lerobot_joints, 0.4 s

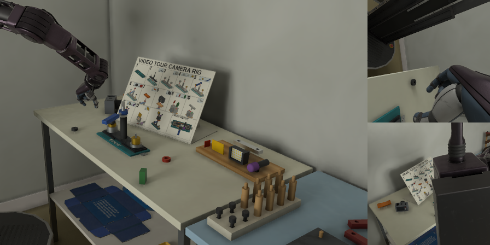R joints 82 34 -123 76 -30 54 28, 459 -82 159, 24 41 -88, -86 51 0, 25, tips 13 13 105, 13 66 105, 5 37 62, -8 34 55, -18 33 50. Torso joints 764. Base. Camera 595 -1591 636, 14 93 -34, 99 -14 3
{"j1.pos": 81.9, "j2.pos": 34.1, "j3.pos": -122.7, "j4.pos": 76.3, "j5.pos": -30.1, "j6.pos": 53.8, "j7.pos": 27.6, "grip.pos": 31, "thumb_x.pos": 12.5, "thumb_y.pos": 13.3, "thumb_z.pos": 104.6, "index_x.pos": 12.9, "index_y.pos": 65.6, "index_z.pos": 105.0, "middle_x.pos": 5.2, "middle_y.pos": 36.7, "middle_z.pos": 62.4, "ring_x.pos": -8.2, "ring_y.pos": 33.8, "ring_z.pos": 55.4, "little_x.pos": -18.2, "little_y.pos": 33.0, "little_z.pos": 50.1, "t1.pos": 763.7, "forward.pos": 0.0, "left.pos": 0.0, "turn_left.pos": 0.0}

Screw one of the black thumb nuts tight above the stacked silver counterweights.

{"j1.pos": 75.7, "j2.pos": 39.1, "j3.pos": -116.9, "j4.pos": 84.1, "j5.pos": -26.9, "j6.pos": 35.0, "j7.pos": 26.8, "grip.pos": 32, "thumb_x.pos": 12.7, "thumb_y.pos": 13.6, "thumb_z.pos": 104.5, "index_x.pos": 12.9, "index_y.pos": 65.7, "index_z.pos": 105.0, "middle_x.pos": 5.2, "middle_y.pos": 36.7, "middle_z.pos": 62.8, "ring_x.pos": -8.3, "ring_y.pos": 33.9, "ring_z.pos": 56.1, "little_x.pos": -18.1, "little_y.pos": 33.1, "little_z.pos": 50.1, "t1.pos": 763.7, "forward.pos": -0.1, "left.pos": 0.0, "turn_left.pos": 0.0}
